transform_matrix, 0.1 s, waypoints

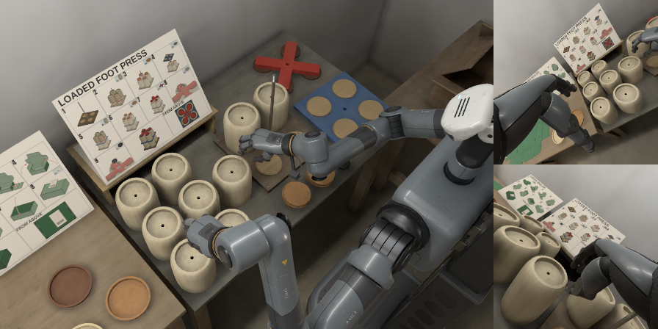R 546 163 199, 42 17 -89, 83 33 45, 29, tips 17 24 123, 26 70 125, 6 69 125, -13 41 67. L 337 497 424, 0 0 -100, -100 0 0, 96, tips 17 13 122, 29 -106 123, 6 -107 125, -13 -40 67. Base. Camera 0 740 1399, 37 -38 -84, -72 -70 0
right matrix: -0.371 0.827 0.423 0.546 0.929 0.332 0.166 0.163 -0.003 0.454 -0.891 0.199; gripper: 0.029; thumb: 0.017 0.024 0.123; index: 0.026 0.070 0.125; middle: 0.006 0.069 0.125; ring: -0.013 0.041 0.067
left matrix: 0.000 -1.000 0.000 0.337 -1.000 0.000 -0.001 0.497 0.001 0.000 -1.000 0.424; gripper: 0.096; thumb: 0.017 0.013 0.122; index: 0.029 -0.106 0.123; middle: 0.006 -0.107 0.125; ring: -0.013 -0.040 0.067
base: 0.000 0.000 0.000

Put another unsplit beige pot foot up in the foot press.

right matrix: -0.450 0.797 0.402 0.526 0.893 0.399 0.208 0.189 0.005 0.452 -0.892 0.183; thumb: 0.017 0.024 0.124; index: 0.025 0.069 0.125; middle: 0.006 0.070 0.125
left matrix: 0.000 -1.000 0.000 0.337 -1.000 0.000 0.000 0.496 0.000 0.000 -1.000 0.423
base: 0.000 0.000 0.001
